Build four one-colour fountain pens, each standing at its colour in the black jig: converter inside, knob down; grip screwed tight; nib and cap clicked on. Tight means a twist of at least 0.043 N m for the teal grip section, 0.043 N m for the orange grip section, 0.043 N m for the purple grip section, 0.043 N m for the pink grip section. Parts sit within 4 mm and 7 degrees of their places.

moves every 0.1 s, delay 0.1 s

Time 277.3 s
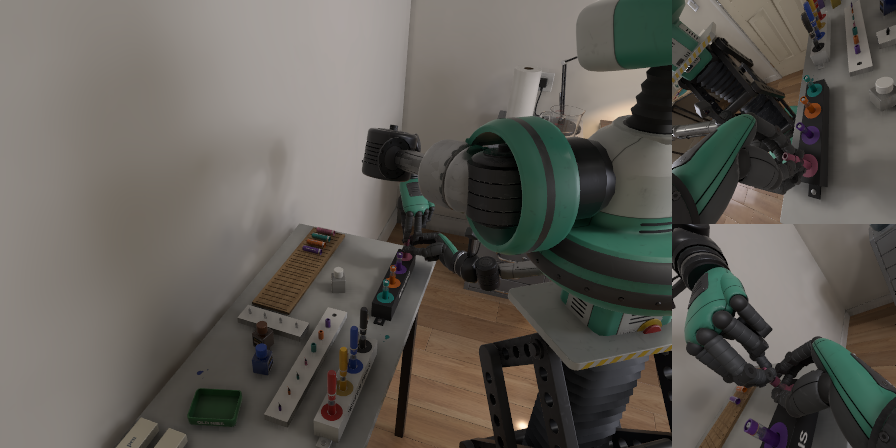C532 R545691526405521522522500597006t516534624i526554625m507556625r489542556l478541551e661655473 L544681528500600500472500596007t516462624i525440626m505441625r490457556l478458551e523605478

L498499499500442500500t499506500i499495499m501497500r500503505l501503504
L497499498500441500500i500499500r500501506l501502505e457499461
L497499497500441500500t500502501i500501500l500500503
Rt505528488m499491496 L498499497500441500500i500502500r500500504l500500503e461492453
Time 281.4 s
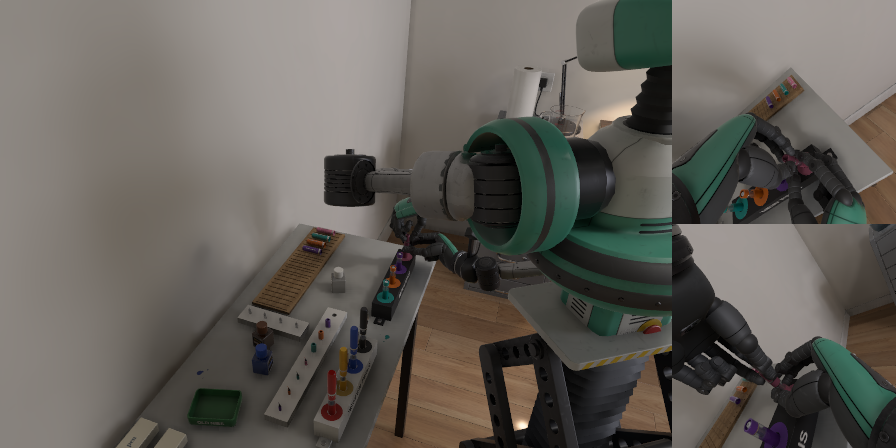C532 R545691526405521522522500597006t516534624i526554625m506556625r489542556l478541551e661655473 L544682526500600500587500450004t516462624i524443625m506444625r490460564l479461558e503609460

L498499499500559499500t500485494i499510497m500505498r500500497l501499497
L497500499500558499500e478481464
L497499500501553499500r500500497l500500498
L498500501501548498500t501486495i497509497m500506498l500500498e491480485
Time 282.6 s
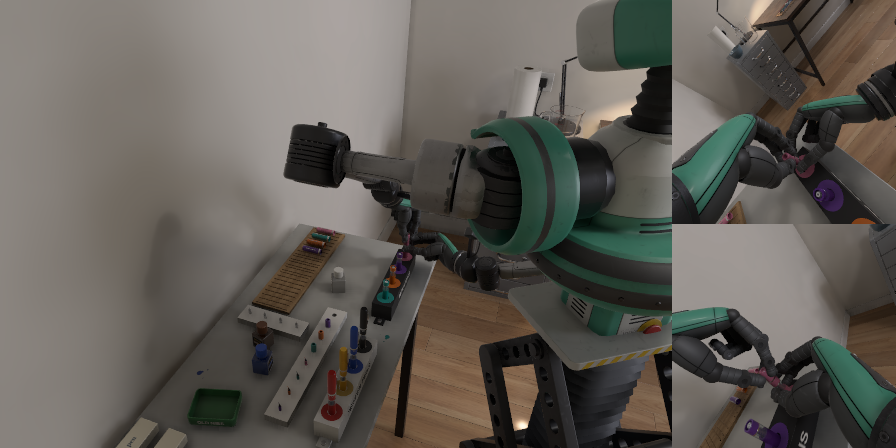C532 R545691526405521522523500597006t517534624i526554625m506556625r489543556l478541551e661655473 L543682526500600500432500426000t518460624i524442626m506447624r490459557l478459551e491592445

L499499502500536499500r500498499
L499500502500545499500
L500499503501554499500
L501499503501559499500
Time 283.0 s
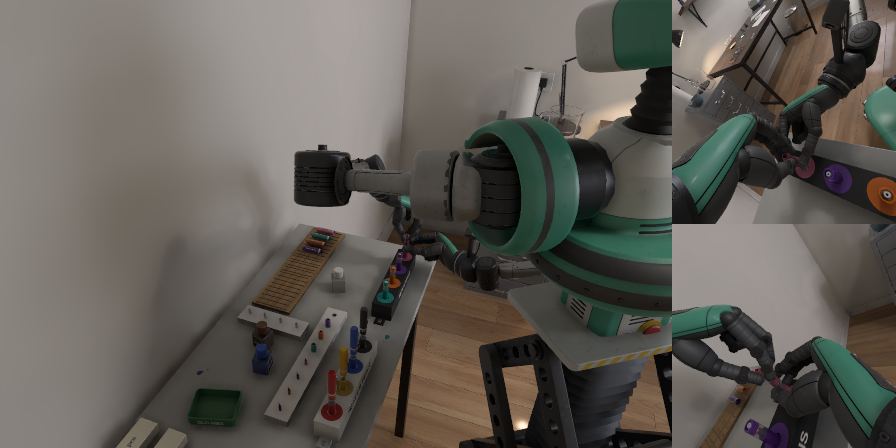C532 R545691526405521522523500597006t517534624i526554625m506556625r489543556l478541551e661655473 L542682527500600500404500470000t518459623i525442626m506447624r490457556l478458551e494602450

L501499503500559500500t498487495e537507548
L502499502500559501500
L502499501500560501500e545499544
L502500500500560500500e544496539
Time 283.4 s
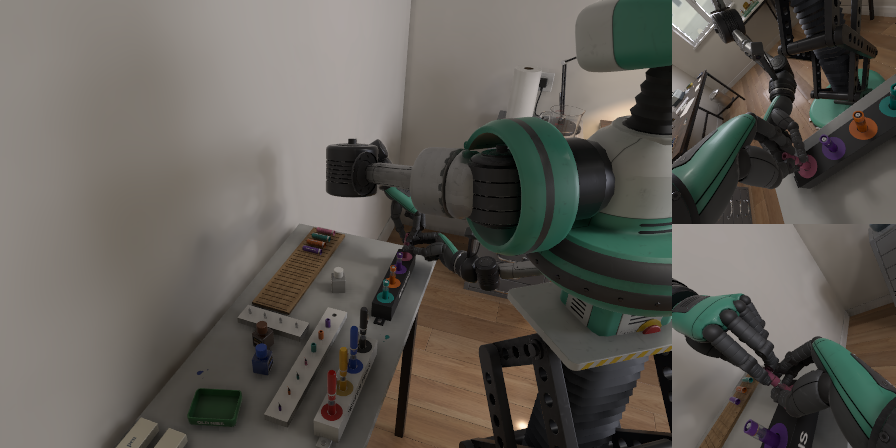C532 R545691526405521522523500597006t517534624i526554625m506556625r489543556l478541551e661655473 L543682528500600501414500550000t517459623i525442626m506446624r490457556l478458551e508606467

L502499501500557501500
L502500500499549501500
Rt505528487m499490495 L501499500499538501500
L500499499499521501500
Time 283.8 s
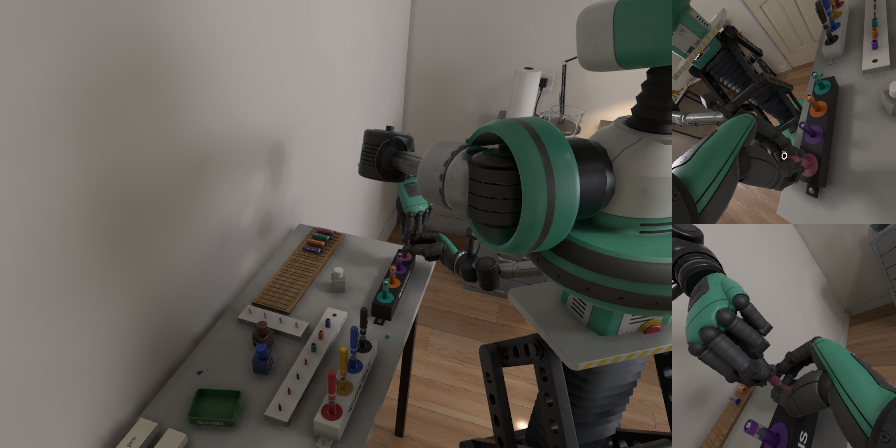C532 R545691526405521522523500597006t517534624i526554625m506556625r489543556l478541551e661655473 L544682528501600500474500597000t517459623i525442626m506446624r490457556l478458551e523605478

L500499499500508501500
hold
hold
Lt499491497i498508497m500504498
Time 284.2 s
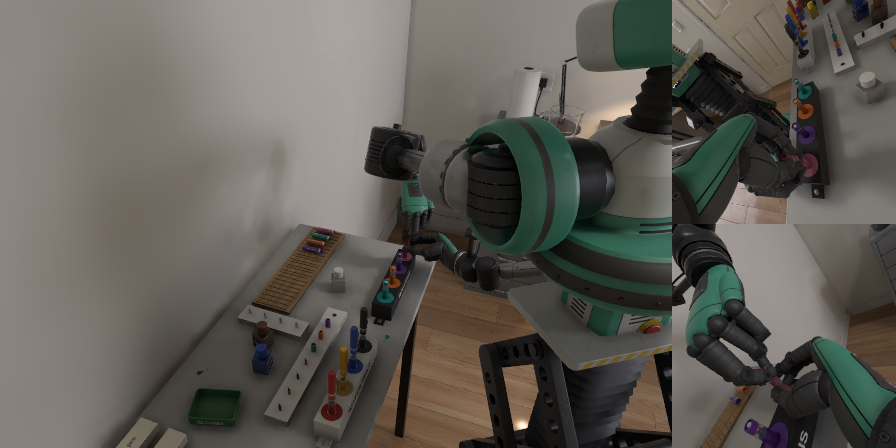C532 R545691526405521522522500597006t517534624i526554625m506556624r489543556l478541551e661655473 L544682528501600500493500600000t517459623i525442626m506446624r490457556l478458551e525604479

L500500500500499501500t500497499i499502499m500501499
Lt500501500i500499500m500499500
L500500500500496500500t500501500i500499500m500499500e500497501
L499499500500485500500t500502500i500499500m500498500
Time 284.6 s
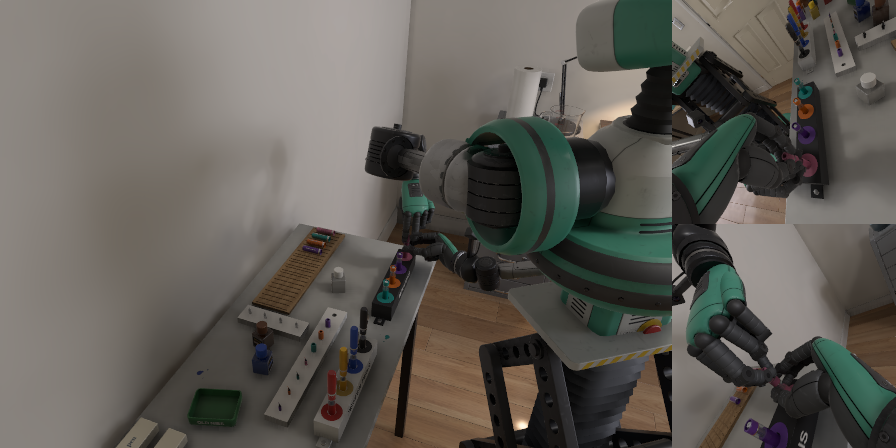C532 R545691526405521522522500597006t517534624i526554625m506556624r489542556l478541551e661655473 L544682528500600500492500600003t517460623i525440626m506444624r490457556l478458551e526604479

L499499500500471500500t500502500i500498500m500498500
L498500500500457500500t499507500i499494499m500493500r500501502l500501501
L498500499500447500500t499507500m500492500r500502504l500501504e468503478
L497499499500443500500t499507501m501494501r500504505l501502506
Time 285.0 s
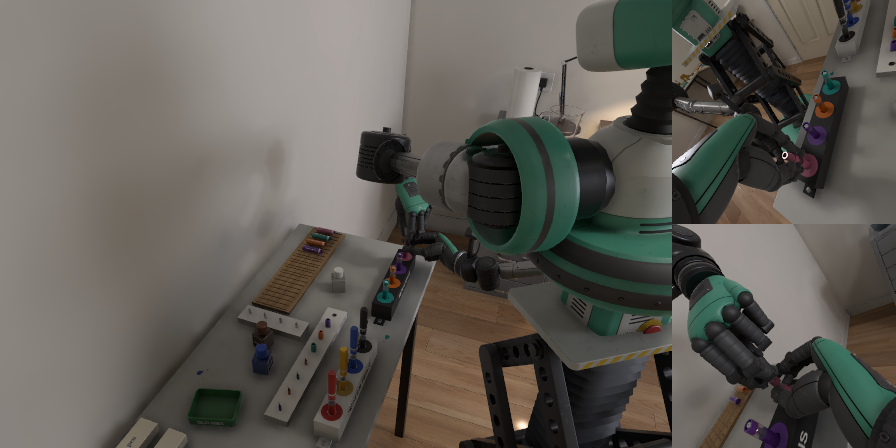C532 R545691526405521522522500597006t517534624i526554625m506556624r489543556l478541551e661655473 L543682528500600500448500585012t516465623i525436625m506440624r490457557l478459551e521605477

L498499498500441500500t499504501i499500500r500502506l500500504e457497462
L498499498500441500500r500500504l500500503
L499499497500441499500r500499503l500500502
L499499497500441499500i500501500m500501500r500500502e466491454
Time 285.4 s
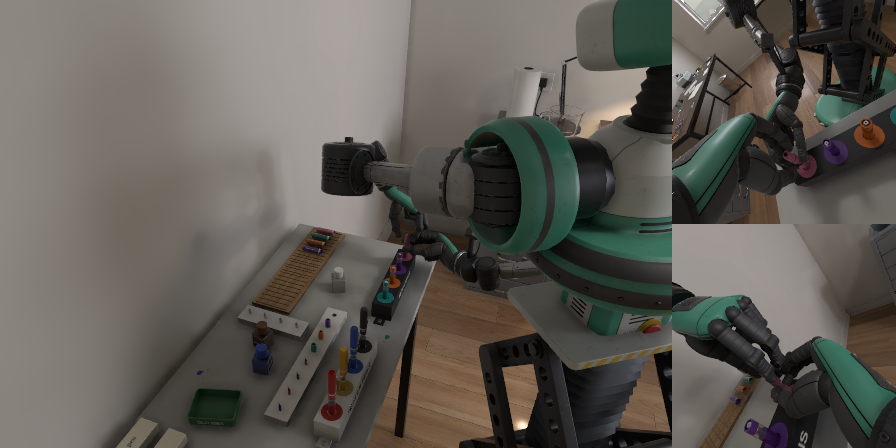C532 R545691526405521522522500597006t517534624i526554625m506556624r489543556l478541551e661654473 L542682528499600499402499519020t515470624i524435625m507435625r490460563l478460557e504604463

L500499497500443500500r500500502l501500501
L501499498501452500500r500500502l501500501e481482470
L501500498501461500500
Rt504528488 L501500498500467500500l500501501
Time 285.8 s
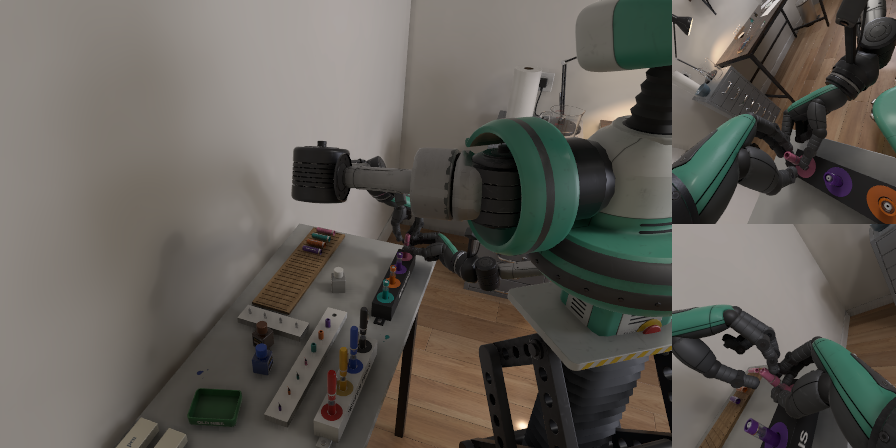C532 R545691526405521522522500597006t517534624i526554625m506556624r489543556l478541551e661655473 L542682527500600500415499448020t515470624i524436625m507436625r490460565l479460558e492599447

L501500498500469500500e497479497
L501499498500472500500
L502499498500474500500
L502500498500475500500
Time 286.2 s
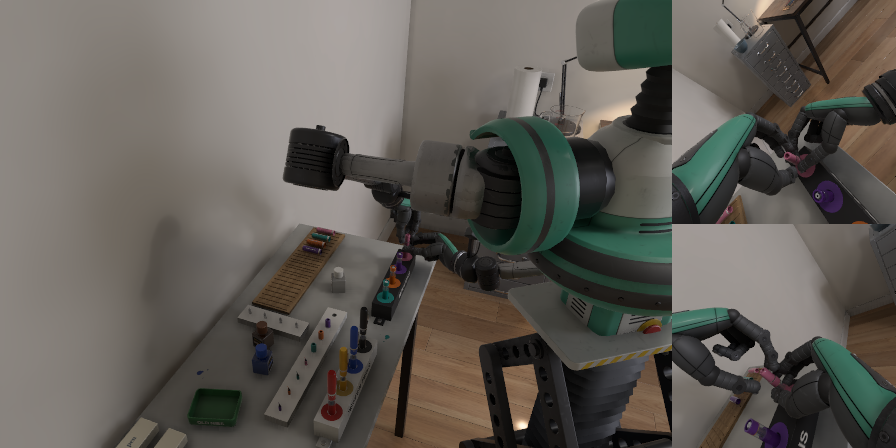C532 R545691526405521522522500597006t516534624i526554625m506556624r489543556l478541551e661655473 L542682526500600500444500417020t515470624i524436625m507436625r490460566l478461559e490591445

L501500499500475500500
L500500500500469500500
L500500500500461501500e502515502
L501499500500453501500
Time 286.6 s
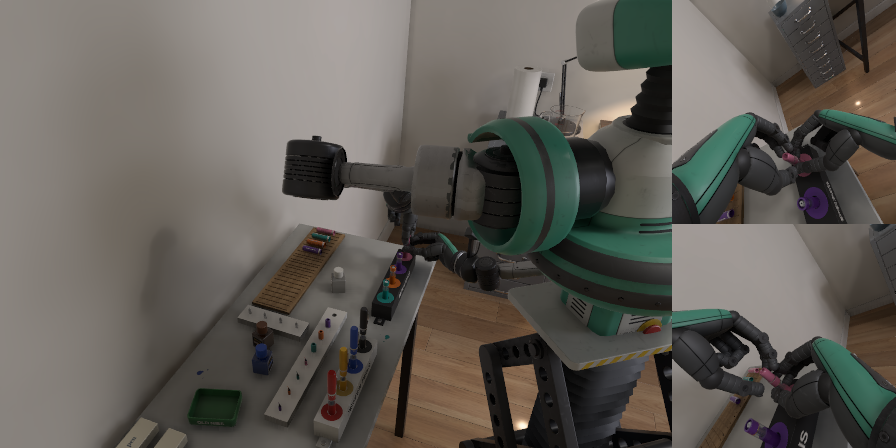C532 R545691526405521522522500597006t516534624i526554625m506556624r489542556l478541551e661655473 L543682525500600499481499402020t515470624i524436625m507436625r490460566l478461559e490595442

L502499501500447501500
L502500501500443501500e519519533
L502500501500442501500
L502500501499441501500e530519541
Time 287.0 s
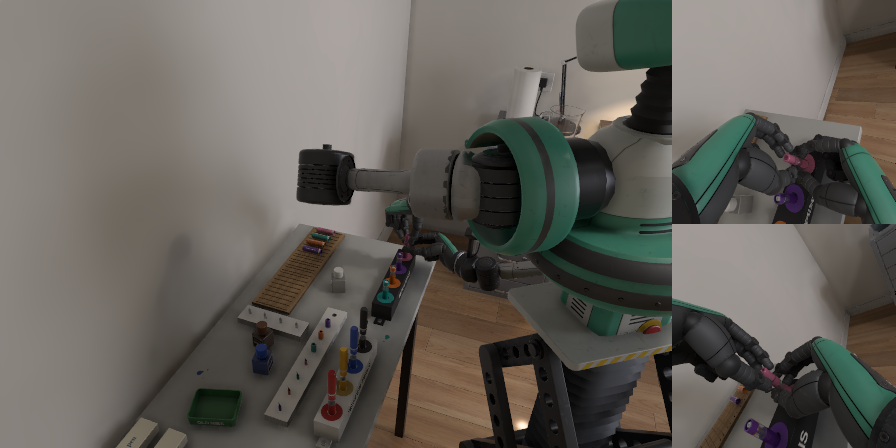C532 R545691526405521522522500597006t516534624i526554625m506556624r489543556l478541551e661655473 L543682526501600500553500415020t515470624i524436625m507436625r490460566l478461559e494602450

L503500501499441501500
L503500501499443501500
L502500500498451501500e530516525
L502500500498462501500
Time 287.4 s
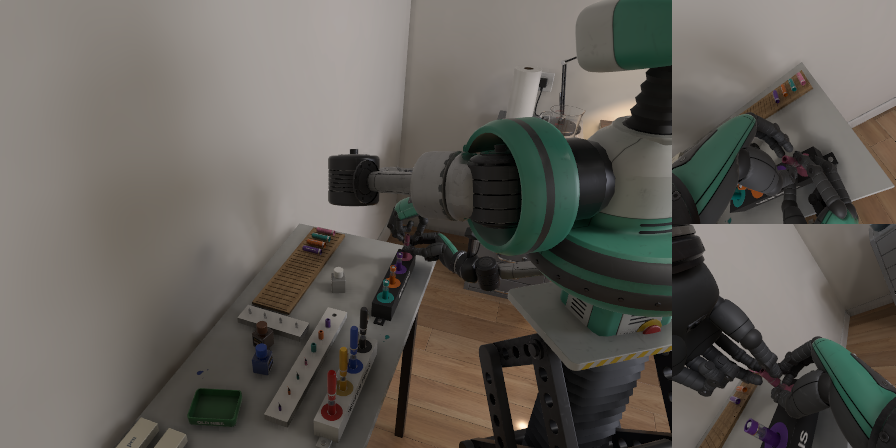C532 R545691526405521522522500597006t516534624i526554625m506556624r489543556l478541551e661655473 L544682526500600501598500481020t515470624i524436625m507436625r490460566l478461559e507610464

L501499500499479500500
hold
L500500499500499500500
hold
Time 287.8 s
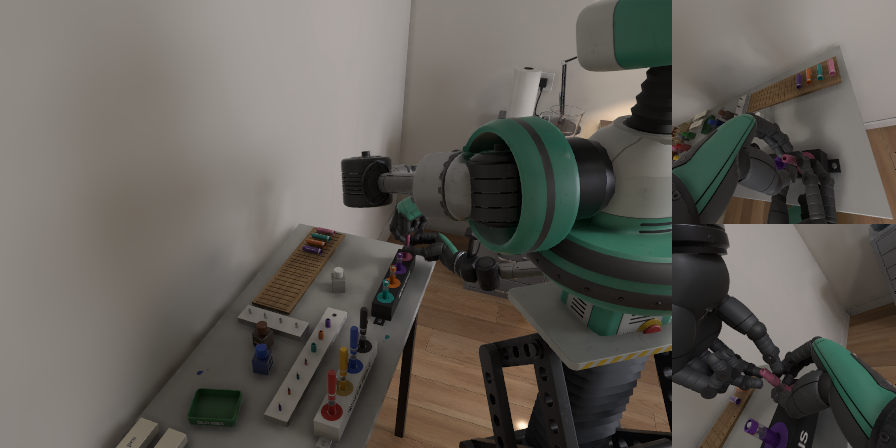C532 R545691526405521522522500597006t516534624i526554625m506556624r489542556l478541551e661655473 L544681526500600500600500507020t515470624i524436625m507436625r490460566l478461559e513613468

L500500500
Lt500496500i500503500m500504500
L500499500500501500500t500495500i500504500m500505500
Lt500495500i500505500m500505500
L500500500500501500500t500495500i500505500m500506500
